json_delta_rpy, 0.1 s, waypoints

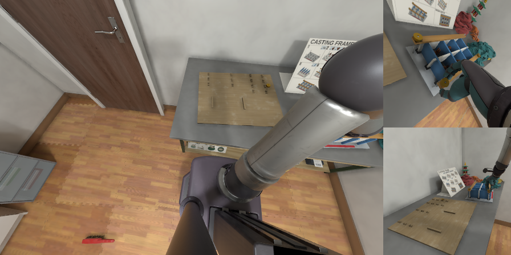R 332 -405 119, -2 2 -100, 59 -80 -2, 34, tips 15 22 125, 23 71 125, 7 72 126, -10 41 65, -21 39 58. Base. Camera 3 161 671, 44 6 -90, 14 -99 0

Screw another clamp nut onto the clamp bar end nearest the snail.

{"arm": {"position": {"x": 0.5, "y": -0.4, "z": 2.1}, "rotation": {"roll": -0.8, "pitch": -0.7, "yaw": 40.2}, "grip": 0.35, "thumb": {"thumb_x": 0.2, "thumb_y": 0.3, "thumb_z": 0.0}, "index": {"index_x": 1.0, "index_y": 0.4, "index_z": 0.1}, "middle": {"middle_x": -0.1, "middle_y": -0.1, "middle_z": 0.1}, "ring": {"ring_x": 0.0, "ring_y": -1.0, "ring_z": 0.3}, "little": {"little_x": 0.2, "little_y": 0.1, "little_z": 1.1}}, "base": {"forward": -0.1, "left": 0.2, "turn_left": 0.0}}
